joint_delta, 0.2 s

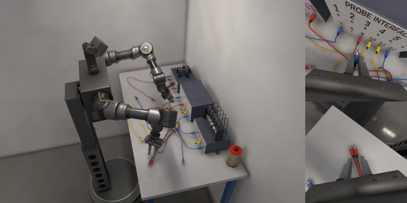R joints 95 33 -136 126 -73 -4 128, 311 -369 62, -29 -35 -89, -77 64 0, 26. L joints 101 -4 -125 91 -61 -16 15, 589 41 119, 44 8 -89, 18 -98 0, 13. Torso joints 938. Base. Camera 133 -1316 1413, 16 72 -67, 97 -25 -4

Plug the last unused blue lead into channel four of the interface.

R500500500500500500499500 L492491491432562523360487 B500500500
